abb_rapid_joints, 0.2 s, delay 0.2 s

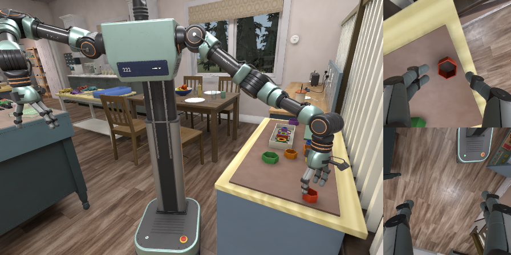R joints -19 111 130 -87 62 133, 363 -368 309, 0 0 -100, 0 100 0, 126, tips 0 -75 146, 12 74 147, -12 74 147. L joints 13 50 50 51 -77 96, 395 658 71, 0 0 -100, 60 -80 0, 70, tips 0 44 145, 12 -42 146, -12 -43 146. Torso joints 842. Base. Camera 992 302 534, -93 -10 -36, -9 99 -5
T_ROB_R: MoveAbsJ [-19.0,111.1,130.1,-86.6,62.0,132.8], vmax, fine, tool0;
T_ROB_R: g_MoveTo 126.1;
T_ROB_R: Set_thumb [0.0,-74.9,145.6];
T_ROB_R: Set_index [11.5,73.7,146.7];
T_ROB_R: Set_middle [-11.5,73.7,146.7];
T_ROB_L: MoveAbsJ [12.8,50.3,49.9,50.6,-76.7,96.0], vmax, fine, tool0;
T_ROB_L: g_MoveTo 69.6;
T_ROB_L: Set_thumb [0.0,44.2,145.1];
T_ROB_L: Set_index [11.5,-42.3,146.2];
T_ROB_L: Set_middle [-11.5,-42.8,146.3];
Set_torso [841.6];
Set_base [0.0,0.0,0.0];

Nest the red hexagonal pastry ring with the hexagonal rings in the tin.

T_ROB_R: MoveAbsJ [-19.1,111.4,130.0,-86.5,61.8,132.8], vmax, fine, tool0;
T_ROB_R: Set_index [11.5,73.6,146.8];
T_ROB_R: Set_middle [-11.5,73.6,146.8];
T_ROB_L: MoveAbsJ [14.2,49.0,47.3,49.3,-75.5,94.6], vmax, fine, tool0;
T_ROB_L: g_MoveTo 64.4;
T_ROB_L: Set_thumb [0.0,39.2,145.1];
T_ROB_L: Set_index [11.5,-38.3,146.2];
T_ROB_L: Set_middle [-11.5,-38.8,146.2];
Set_base [-0.2,0.1,0.0];
